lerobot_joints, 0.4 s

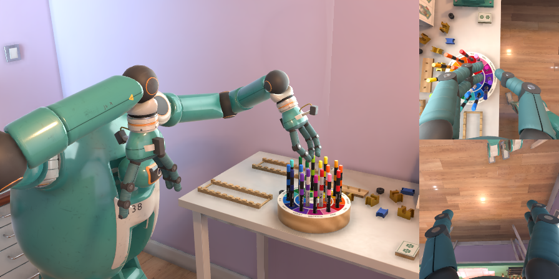R joints 108 78 -60 128 122 -99 0, 303 -189 334, 0 0 -100, 18 98 -1, 126, tips 0 -75 146, 12 74 147, -12 74 147. L joints 37 76 -4 114 76 -89 114, 484 373 243, 47 -9 -88, -21 -98 -1, 19, tips 0 18 145, 12 -18 147, -12 -17 146. Torso joints 477. Base. Camera 829 -924 764, -44 84 -33, 89 45 -5
{"right_j1.pos": 107.7, "right_j2.pos": 77.6, "right_j3.pos": -60.1, "right_j4.pos": 128.5, "right_j5.pos": 121.8, "right_j6.pos": -98.9, "right_j7.pos": -0.2, "right_grip.pos": 100, "right_thumb_x.pos": 0.0, "right_thumb_y.pos": -74.9, "right_thumb_z.pos": 145.6, "right_index_x.pos": 11.5, "right_index_y.pos": 73.6, "right_index_z.pos": 146.7, "right_middle_x.pos": -11.5, "right_middle_y.pos": 73.6, "right_middle_z.pos": 146.7, "left_j1.pos": 37.1, "left_j2.pos": 75.9, "left_j3.pos": -3.6, "left_j4.pos": 114.0, "left_j5.pos": 75.7, "left_j6.pos": -88.8, "left_j7.pos": 113.6, "left_grip.pos": 15, "left_thumb_x.pos": 0.0, "left_thumb_y.pos": 18.5, "left_thumb_z.pos": 145.1, "left_index_x.pos": 11.5, "left_index_y.pos": -17.7, "left_index_z.pos": 146.7, "left_middle_x.pos": -11.5, "left_middle_y.pos": -17.1, "left_middle_z.pos": 146.0, "t1.pos": 476.6, "forward.pos": 0.0, "left.pos": 0.0, "turn_left.pos": 0.0}

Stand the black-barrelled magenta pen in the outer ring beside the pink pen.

{"right_j1.pos": 107.6, "right_j2.pos": 77.5, "right_j3.pos": -60.1, "right_j4.pos": 128.4, "right_j5.pos": 121.8, "right_j6.pos": -98.9, "right_j7.pos": -0.3, "right_grip.pos": 100, "right_thumb_x.pos": 0.0, "right_thumb_y.pos": -74.9, "right_thumb_z.pos": 145.6, "right_index_x.pos": 11.5, "right_index_y.pos": 73.6, "right_index_z.pos": 146.8, "right_middle_x.pos": -11.5, "right_middle_y.pos": 73.6, "right_middle_z.pos": 146.8, "left_j1.pos": 24.8, "left_j2.pos": 81.4, "left_j3.pos": 12.3, "left_j4.pos": 128.9, "left_j5.pos": 83.5, "left_j6.pos": -91.8, "left_j7.pos": 122.7, "left_grip.pos": 15, "left_thumb_x.pos": 0.0, "left_thumb_y.pos": 18.8, "left_thumb_z.pos": 145.9, "left_index_x.pos": 11.5, "left_index_y.pos": -17.8, "left_index_z.pos": 146.6, "left_middle_x.pos": -11.5, "left_middle_y.pos": -17.5, "left_middle_z.pos": 145.8, "t1.pos": 476.6, "forward.pos": -0.1, "left.pos": 0.0, "turn_left.pos": 0.0}
